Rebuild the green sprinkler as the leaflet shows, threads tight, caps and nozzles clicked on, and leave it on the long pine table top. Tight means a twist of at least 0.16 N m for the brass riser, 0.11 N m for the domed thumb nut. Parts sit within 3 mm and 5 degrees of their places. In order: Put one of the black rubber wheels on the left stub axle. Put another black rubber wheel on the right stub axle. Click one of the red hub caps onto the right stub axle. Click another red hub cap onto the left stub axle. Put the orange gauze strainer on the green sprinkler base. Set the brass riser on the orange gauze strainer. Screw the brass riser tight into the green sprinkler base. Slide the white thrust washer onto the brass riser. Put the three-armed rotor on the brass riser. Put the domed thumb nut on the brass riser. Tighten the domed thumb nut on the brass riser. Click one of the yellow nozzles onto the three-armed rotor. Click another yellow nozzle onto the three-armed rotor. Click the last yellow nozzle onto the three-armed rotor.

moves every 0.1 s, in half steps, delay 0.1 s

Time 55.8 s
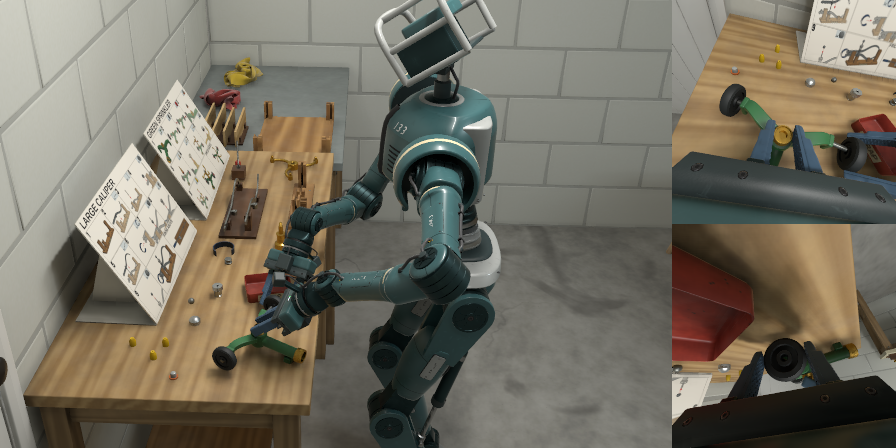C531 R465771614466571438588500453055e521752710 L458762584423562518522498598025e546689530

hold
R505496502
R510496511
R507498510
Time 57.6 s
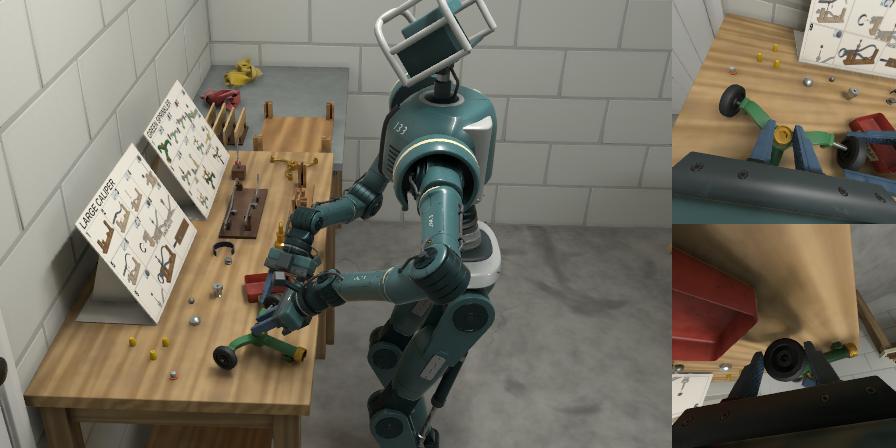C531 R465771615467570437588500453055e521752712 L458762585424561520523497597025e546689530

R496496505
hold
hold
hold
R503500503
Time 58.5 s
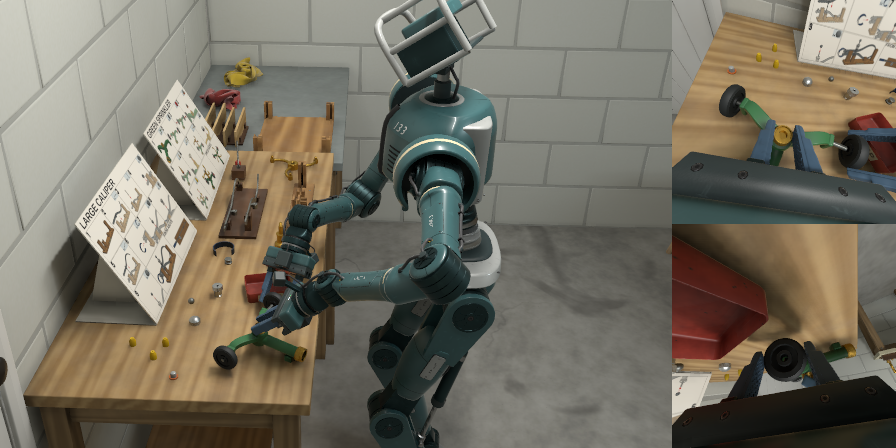C531 R465770616469570436590500456055e520751713 L458762585424561520523497597025e546689530

R496498489
hold
hold
R500500500
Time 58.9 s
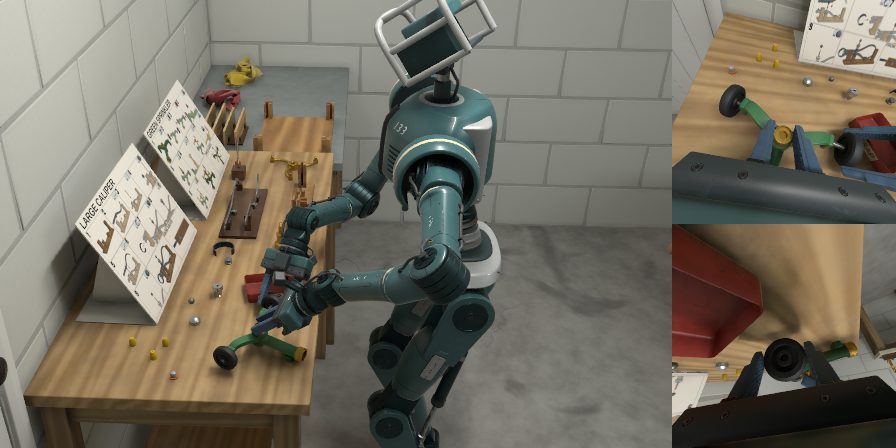C531 R464770614469571436590500456055e519751711 L458762585424561520523497597025e546689530

hold
hold
R495498491
R491498481
R490498478
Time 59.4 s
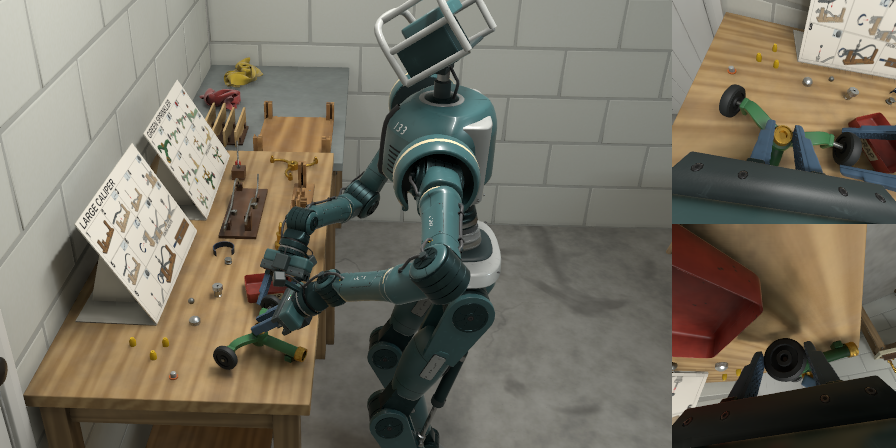C531 R463771613469570436590500456055e519750710 L458762585424561520523497597025e546689530

R493500482
R496502489 L499498502498500499500
R498504499 L497502501497500497500
R499506502 L497506503497500492500
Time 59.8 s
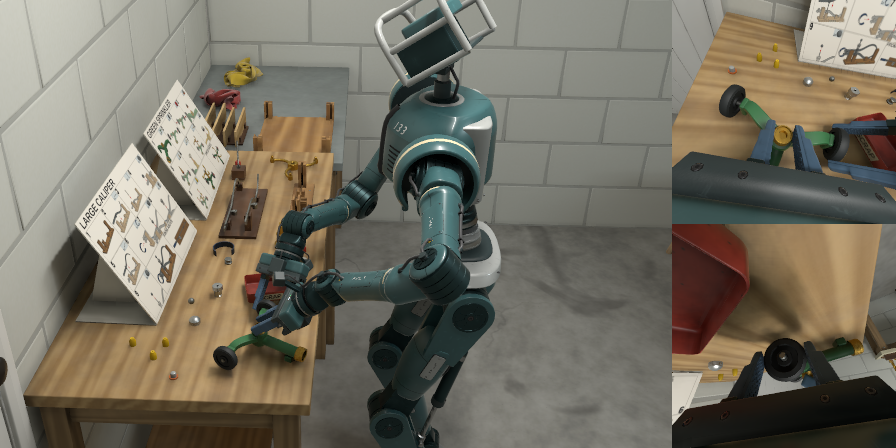C531 R462771609469571437590500456055e517749706 L458763585424562519523498597025e546690530

R498510504 L497508503497500492500
R499508502 L497506503498500495500
R501504503 L499504502497500497500
R499502497 L497504497
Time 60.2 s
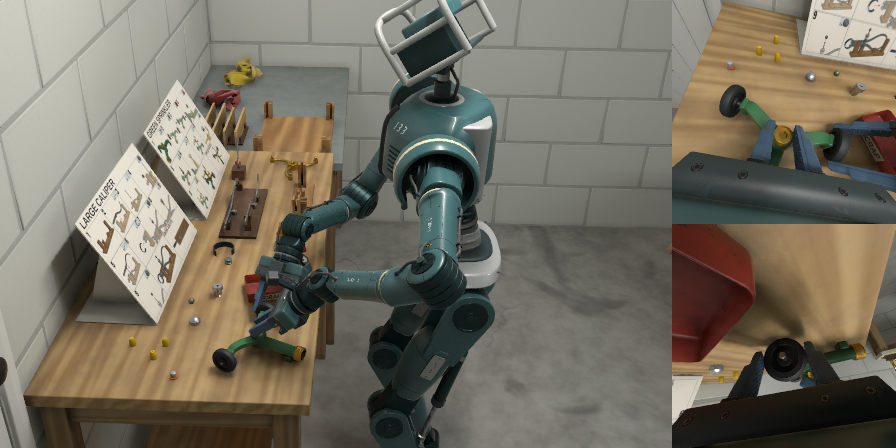C531 R461773610469570436590500456055e518749707 L457764586428567518523499597025e545693530

R497500492 L495502491
R496500489 L495502487503500499500
R497500488 L493504486
R497500492 L496504489
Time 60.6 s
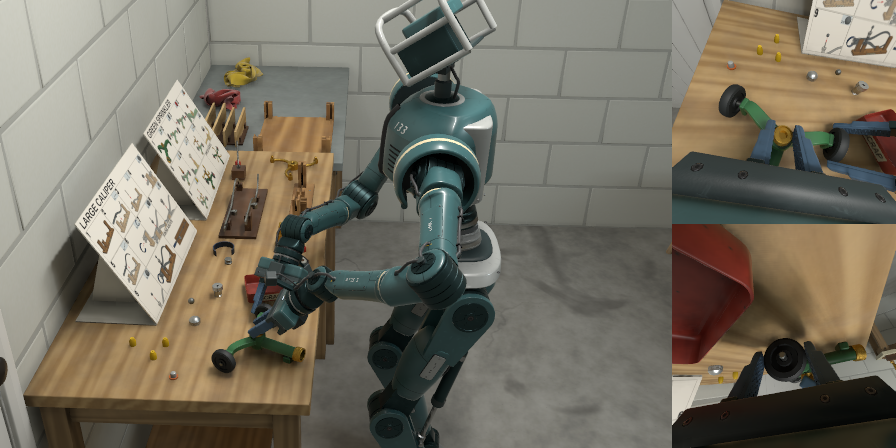C531 R461773609469570436590500456055e518749706 L456764585428567518524500597025e545693530

hold
hold
R501500498500500500523 L498504495501498498525
hold
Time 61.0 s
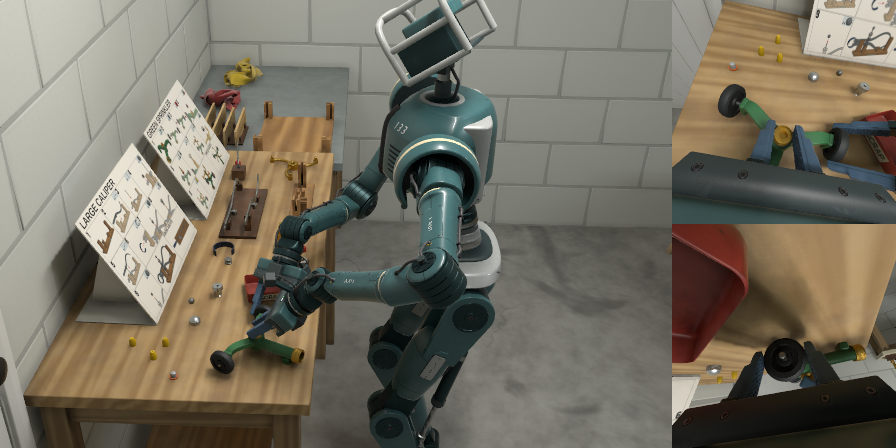C531 R460773608469570436590500456055e517748705 L456764584428567518524500597025e545692530

hold
hold
L502500501
hold
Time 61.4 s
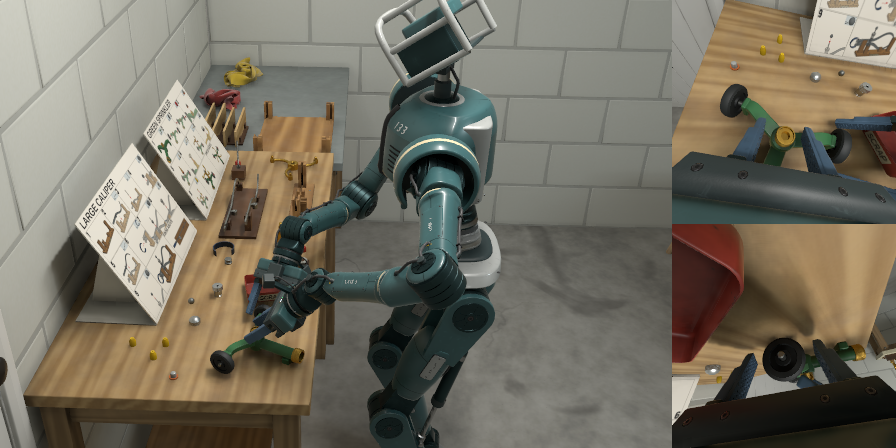C531 R460773608469570436590500456078e517748705 L455765583429568517523499597050e545693530

R500498504
R504492511
R509478519
R510460526
R507444534504498502500 L500496500
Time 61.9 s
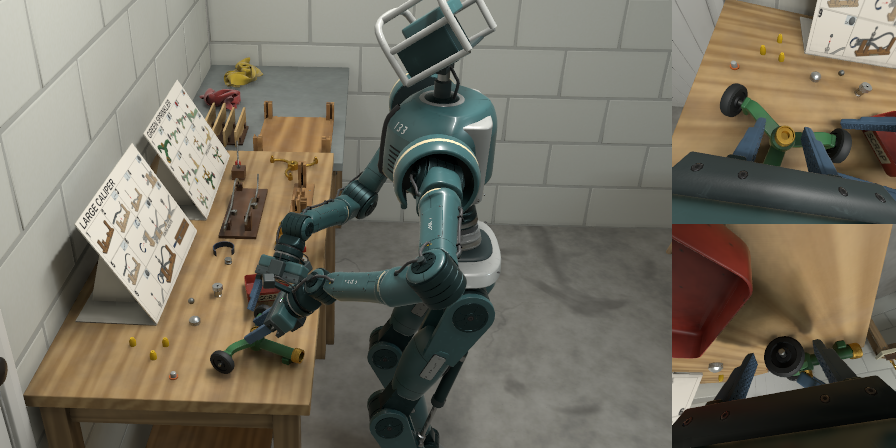C531 R461771610468570436590500456078e518749707 L456765583429568518523499597050e545692530

R494434543509494504500 L500484500
R476432555516490507500 L500468504500502500500
R456438570524484510500 L504454515500504500500
R446446583531480514497 L507450534500508500500
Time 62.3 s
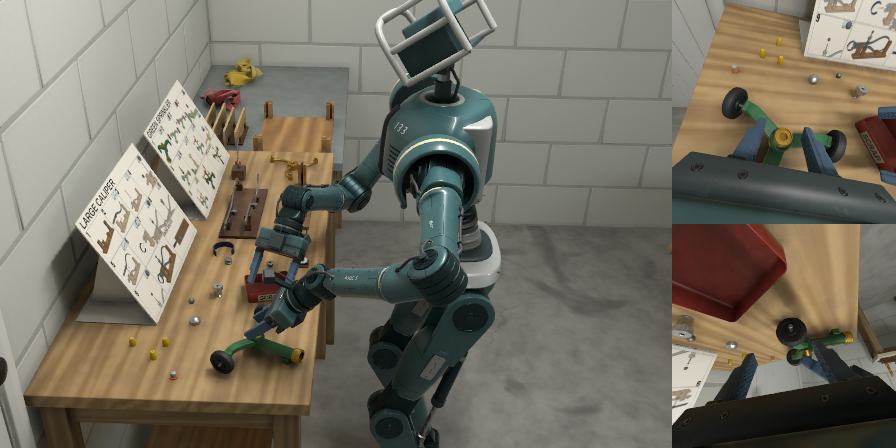C531 R460757620469574440591506460078e512746713 L456761584429568518523499597050e546690530

R440452596534478517500 L513464560500514500500
R445458605534478517500 L520482588498518499500
R453464612533480515500 L525500612498522499500
R460470620531482514497 L528512626500526500500
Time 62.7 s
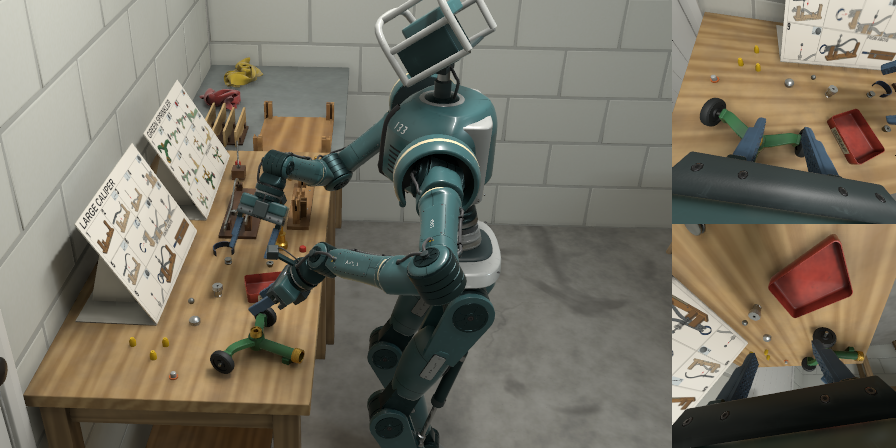C531 R448746641468583454595525479075e499735724 L459753597431568524533499594050e544692530

R467476623531482514500 L528516630500528500500
R473480626532482512500 L529516628498528499500
R479482626530482511500 L529516627498528499500
R483486628527484512500 L529516627500528500500
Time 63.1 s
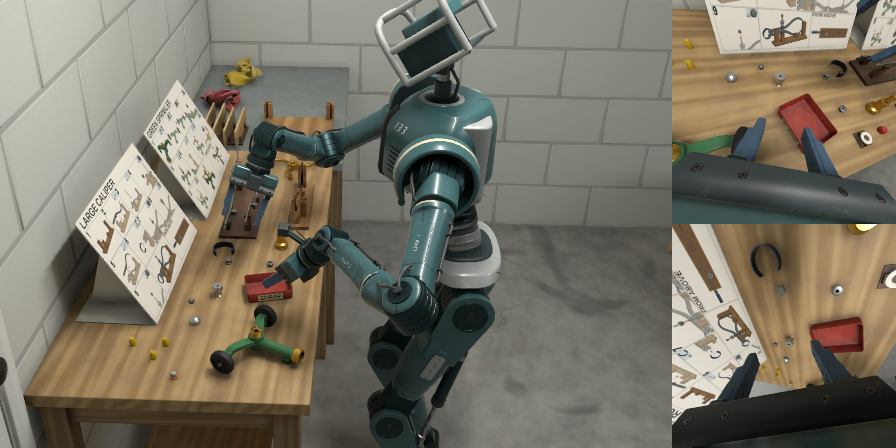C531 R441740668464589470593537500072e496726741 L465757626438569538552500586050e534714538

R488488630526484511500 L529516627500528500500
R493490630526484509496 L529516627498528499503
R495490631526486509500 L530516629499528497500
R495492629526486509500 L530518625499526497500e455554596
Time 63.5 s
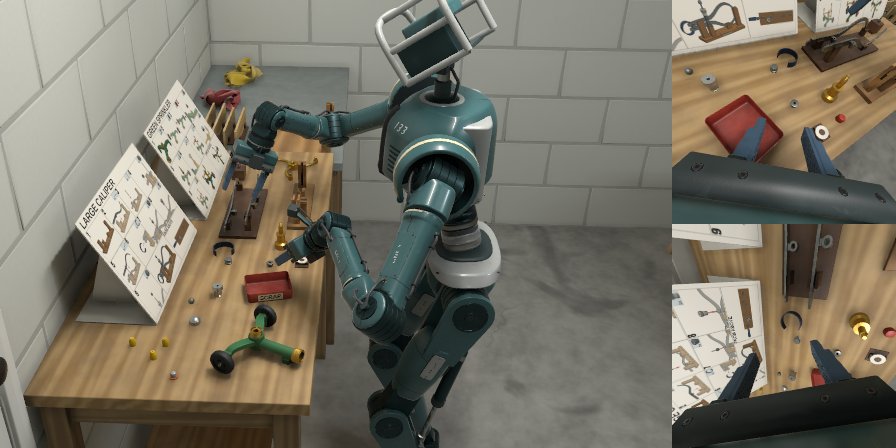C531 R438736697460590484588543520068e501720760 L472761654448570549569501572051e521732556

R499494631525486509500 L529520618500526500500e463544593
R502496630525486509500 L526522603500522500500e471532581
R503496628525486509500 L519526576500516500500e482520560
R505496627523488508497 L511528549500512500500e495514537
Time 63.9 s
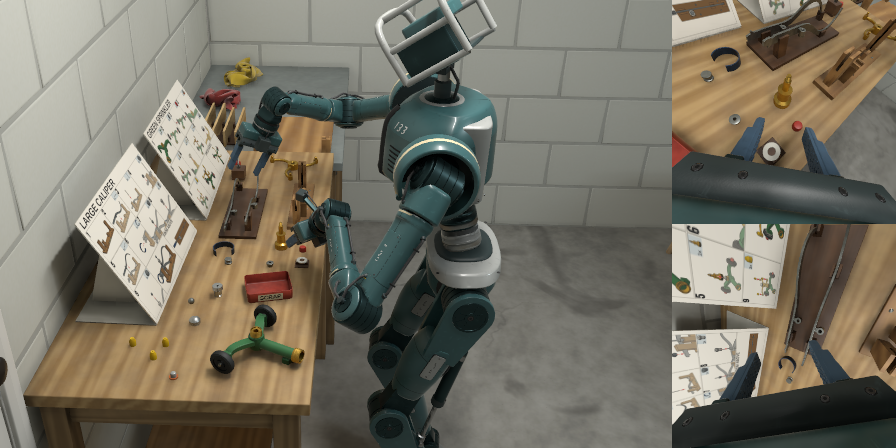C531 R438735727454589497581544538068e513714777 L478765680459571558582500558053e512742576

R506498630523488508500 L506526522e502510516
R505500631525486509496 L504520506
R505500631525486509500
R506502630525486509500
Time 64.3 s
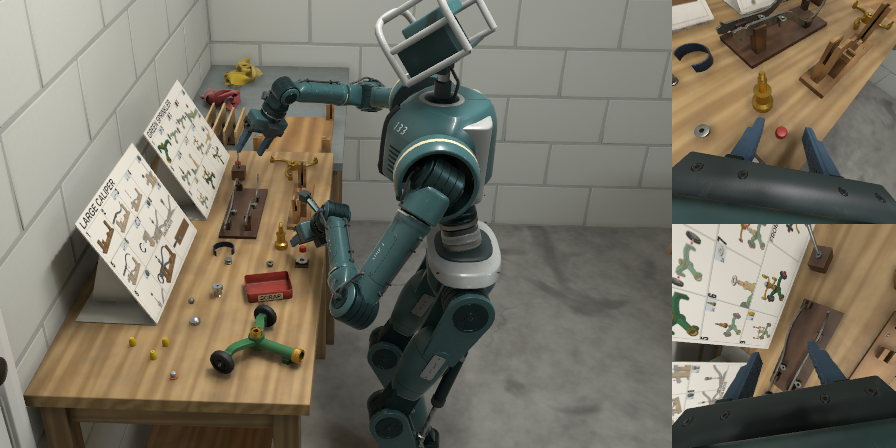C531 R440734756448585508574540554063e529706790 L480771687462571560585500553053e512745581

R507506628525484507500
R503510626525484507496
R500514624525484507500
R496520623527484508500
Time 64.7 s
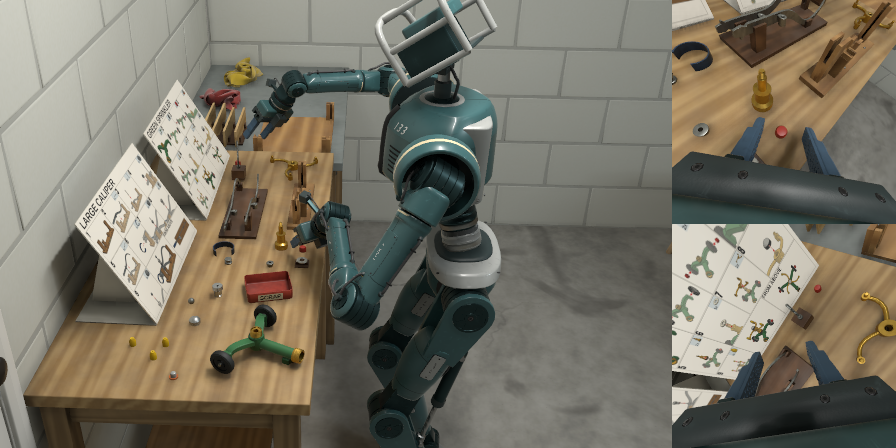C531 R441735784442579518564532570059e544697797 L480771687462571560585500553053e512745581

R489530615529482508500
R479546602529482508496
R465562585528482506500
R452576560526482505500
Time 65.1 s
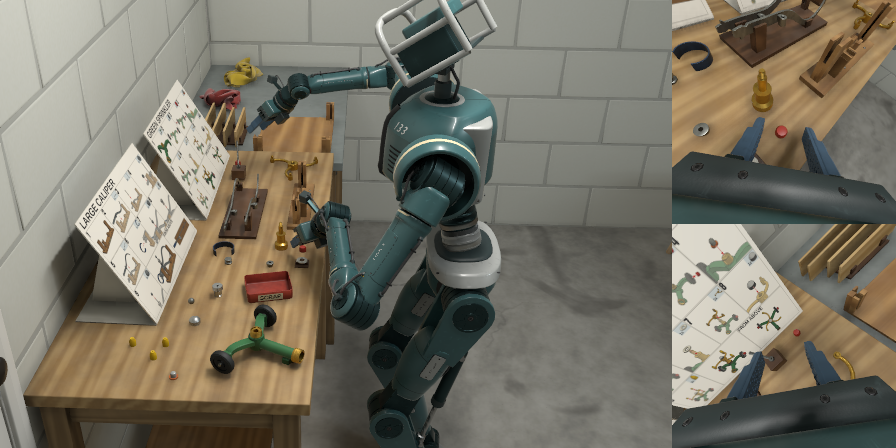C531 R439742810435571526552518583055e549695798 L480771687462571560585500553053e512745581

R444588537524484504500
R447586516521486503497
R456578505514490502500
R470564500508494501500
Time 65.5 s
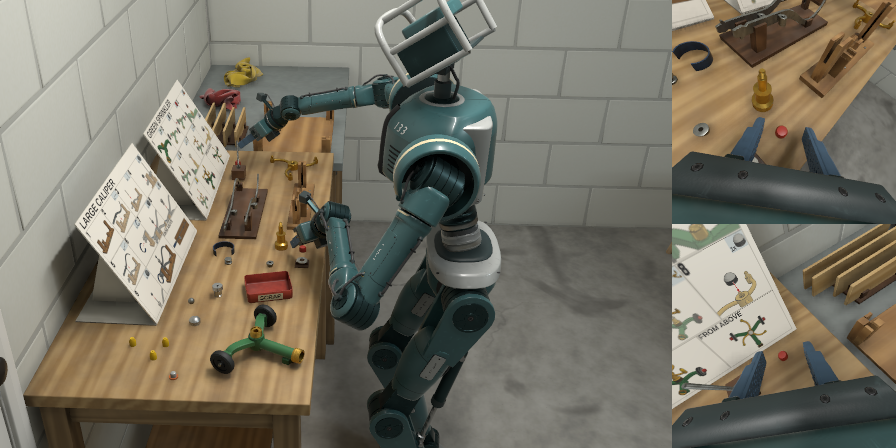C531 R428760821430564530541503591052e539707793 L480771687462571560584500553053e512745581

R485544495
R493526495
hold
hold
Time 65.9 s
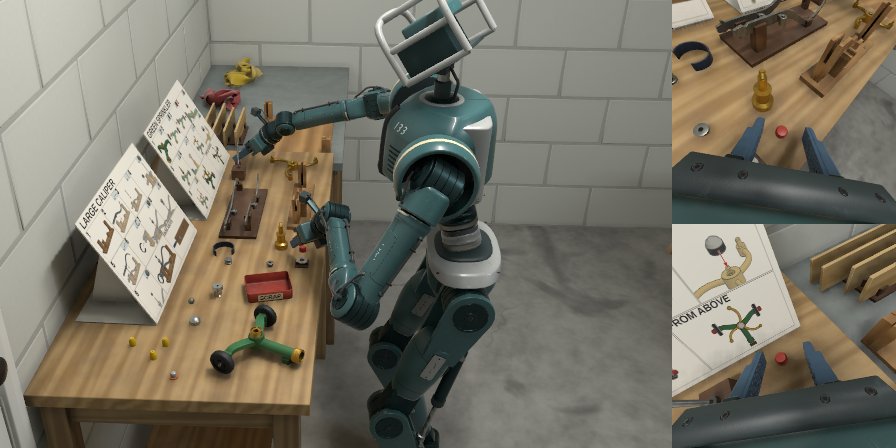C531 R424770821428563530539500592052e534714789 L480771687462571560585500553053e512745581

hold
hold
R493508497500500500495 L496508505500500500494
R485516494500500500484 L491516509500500500483
R485522495 L491520509
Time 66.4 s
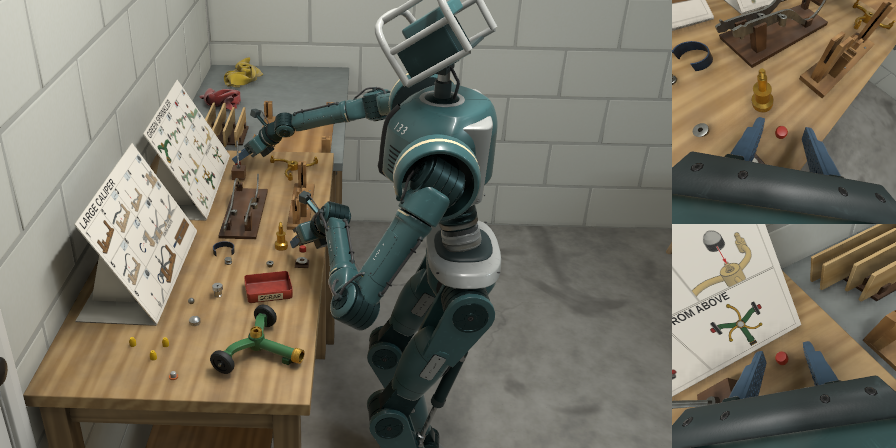C531 R424771821428563530539500592049e533714789 L479772687462571560584500554052e512745582

R492524499 L495522507
R496516498 L498514504
R498508499 L500506500
L500502500
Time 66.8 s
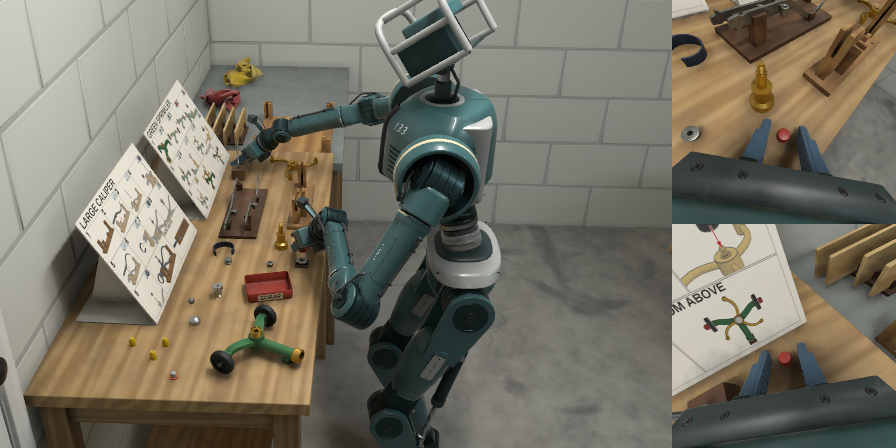C531 R421775820428563530539500592036e530717786 L478776689462571560585500553036e512745583

hold
R500506500500500500473 L499500502501500498473
hold
hold
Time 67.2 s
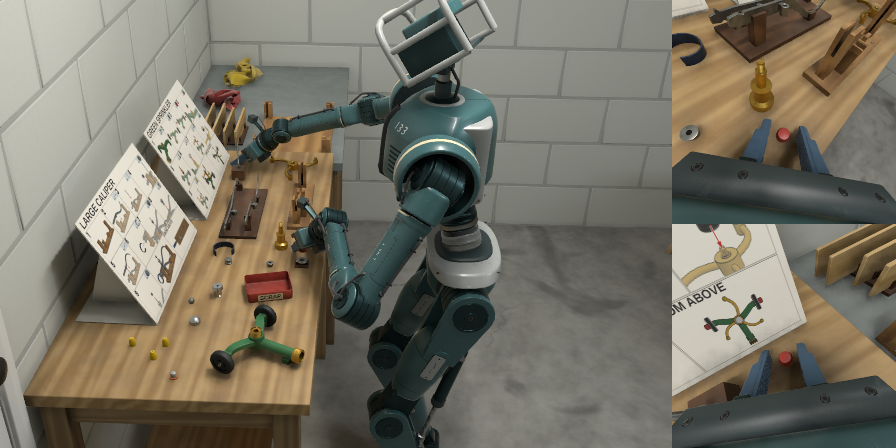C531 R421775819428562530539501592031e530717786 L478776689462571560585500553036e512745583

hold
hold
hold
R501506503501500498500
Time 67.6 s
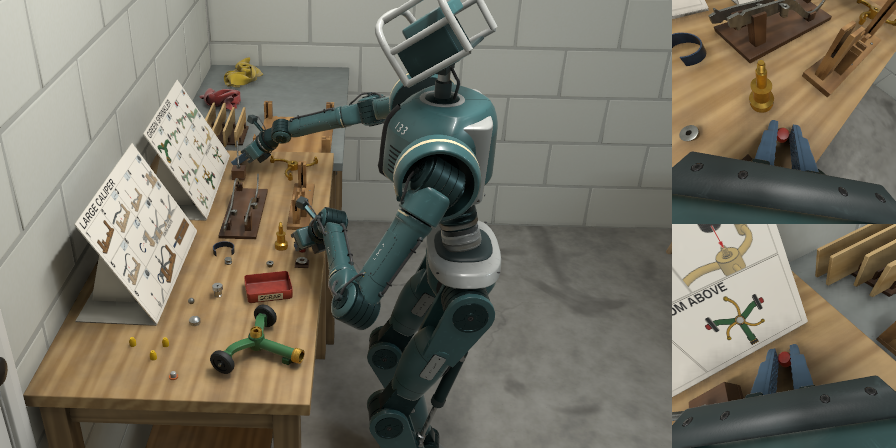C531 R421775820428562530539500592018e530717786 L478776689462571560585500553018e512745583

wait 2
R501502503 L500496500
R501494503 L500488500
R504476502 L499474497
R507456494498502499500 L498460490500496496500
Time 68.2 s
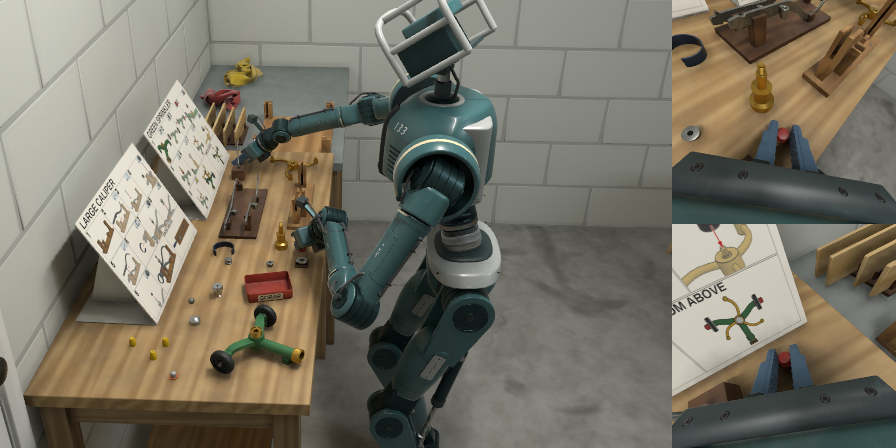C531 R421774820428563530539500592018e530717786 L478775689462571560585500553018e512745583

R520442480495504498500 L494454473502486486500
R535438465489506495500 L490456454506476476500
R554438447484508493500 L486466428509464465500e516490459
R568442430481512489500 L481476409511456455500e525488448
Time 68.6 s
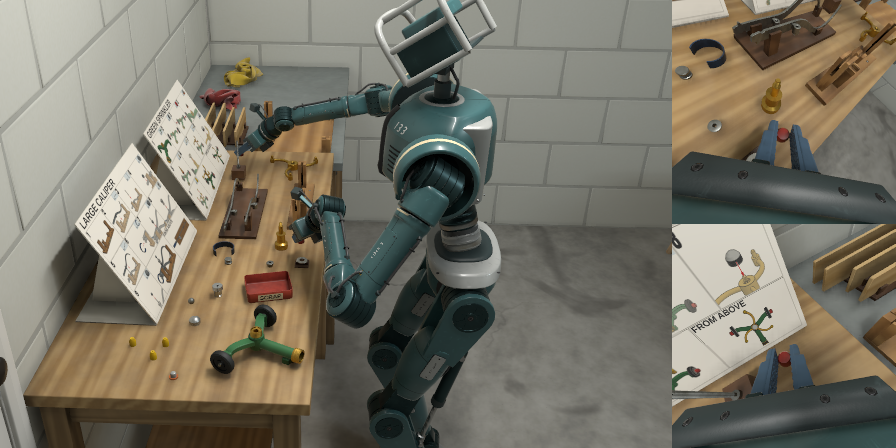C531 R426763816430565530542503591018e537710792 L477765683464573558578490562018e510742579

R573448419479514488500 L480484402512452448500
R571454413475514487500 L479486399513450447500
R563462407472516485500 L479486399513448447500
R556470398471518483500 L480486397513448447500
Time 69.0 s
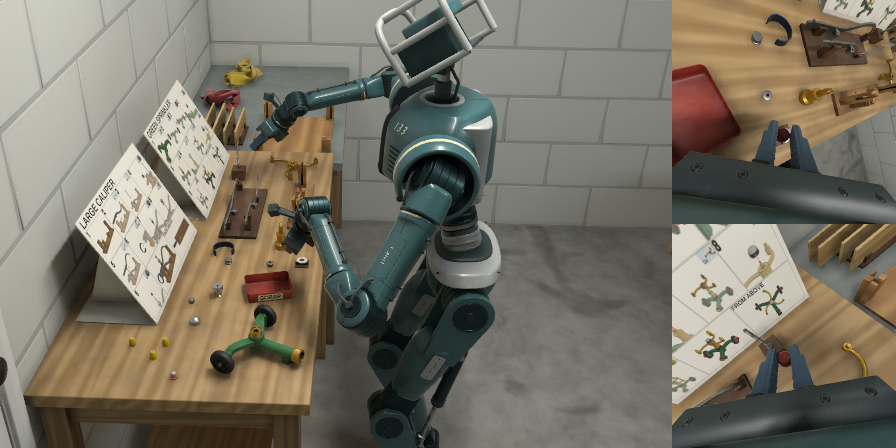C531 R441751799438575525551513585018e548698797 L473761662473580553541460582018e516738566

R546480391469520482500 L481486400510450448500e529472449
R537486387467520481500 L478484401511450446500
R526498382465520480500 L479484399513448447500
R516504380465522480500 L479484399513448447500
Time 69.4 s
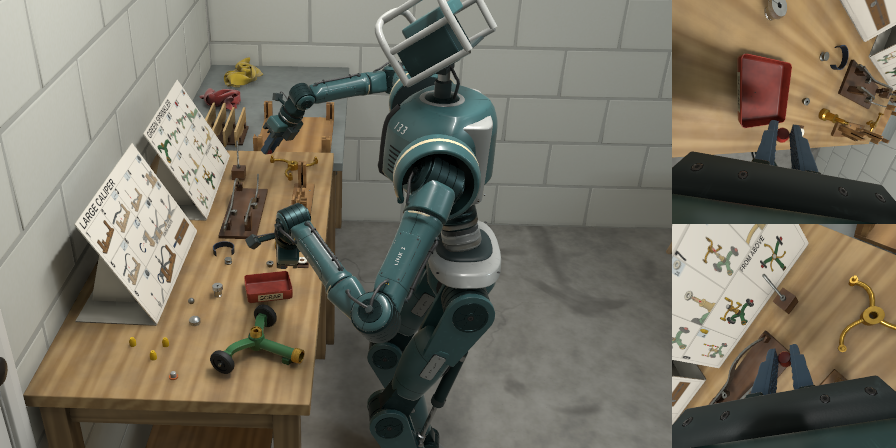C531 R451746775451586514565525572018e547698797 L468757639486584553487445583018e522731554

R508510377465522480500 L480484402513448447500
R504514377466520478500 L480482402513448447500
R502516381466520478500 L479480403512450448500
R501514380468522479500 L479482403512450448500
